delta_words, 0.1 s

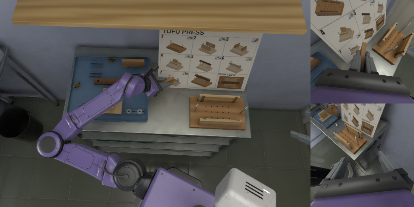R 540 840 225, -56 64 53, 69 0 73, 94. L 38 898 425, 66 66 37, 48 0 -88, 15. Base. Camera 1048, -1 94 35, 100 1 0

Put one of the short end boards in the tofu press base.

R right 0 L right 59 up 17 near 18 ccw 11 close 15 B500500500
